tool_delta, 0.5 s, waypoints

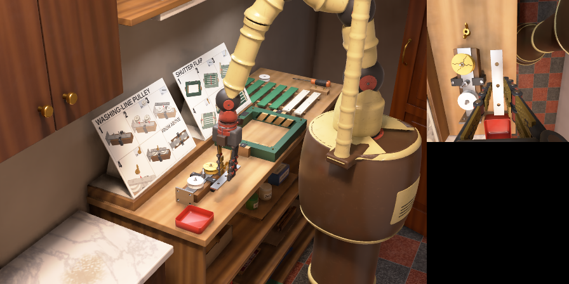R 54 1052 1681, 0 100 0, 87 0 -49, 28. Base. Camera 1148, 0 49 87, 100 -1 0

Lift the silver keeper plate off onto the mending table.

R500511567499500500485
